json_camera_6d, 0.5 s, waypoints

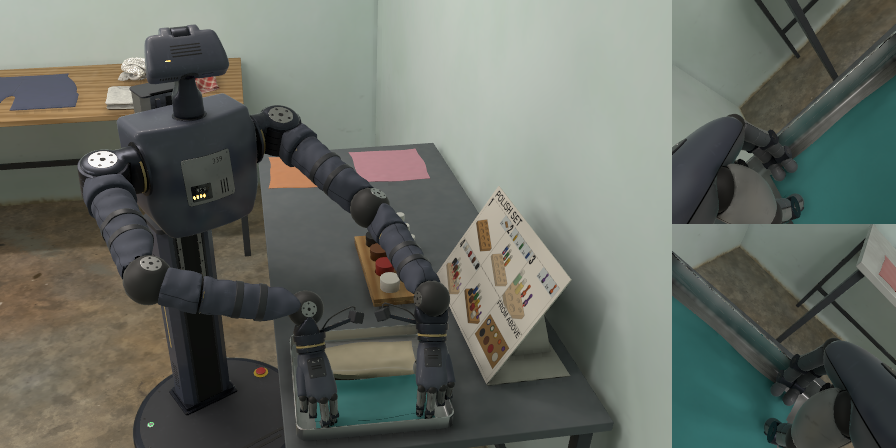R -22 386 1411, 0 84 54, 23 53 -82, 20, tips 15 29 124, 23 65 126, 6 63 125, -10 41 66, -21 39 59. L 180 372 1428, 0 84 54, 1 -54 84, 20, tips 15 -30 125, 24 -64 125, 7 -64 125, -10 -40 66, -21 -39 60. Base. Camera 1070, -1 -86 -50
{"right": {"position": [-0.022, 0.386, 1.411], "rotation": [0.973, -0.128, 0.191, 0.230, 0.529, -0.817], "gripper": 0.020, "thumb": [0.015, 0.029, 0.124], "index": [0.023, 0.065, 0.126], "middle": [0.006, 0.063, 0.125], "ring": [-0.010, 0.041, 0.066], "little": [-0.021, 0.039, 0.059]}, "left": {"position": [0.180, 0.372, 1.428], "rotation": [-1.000, -0.004, 0.012, 0.012, -0.540, 0.842], "gripper": 0.020, "thumb": [0.015, -0.030, 0.125], "index": [0.024, -0.064, 0.125], "middle": [0.007, -0.064, 0.125], "ring": [-0.010, -0.040, 0.066], "little": [-0.021, -0.039, 0.060]}, "base": [0.000, 0.000, 0.000]}

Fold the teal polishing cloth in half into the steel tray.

{"right": {"position": [-0.019, 0.396, 1.414], "rotation": [0.973, -0.128, 0.191, 0.229, 0.529, -0.817], "gripper": 0.021, "thumb": [0.015, 0.029, 0.125], "index": [0.023, 0.065, 0.126], "middle": [0.007, 0.066, 0.126], "ring": [-0.010, 0.041, 0.065], "little": [-0.022, 0.040, 0.059]}, "left": {"position": [0.178, 0.380, 1.429], "rotation": [-1.000, -0.004, 0.012, 0.012, -0.539, 0.842], "gripper": 0.019, "thumb": [0.015, -0.030, 0.125], "index": [0.023, -0.065, 0.126], "middle": [0.007, -0.065, 0.125], "ring": [-0.010, -0.040, 0.065], "little": [-0.021, -0.039, 0.060]}, "base": [0.000, 0.000, 0.000]}
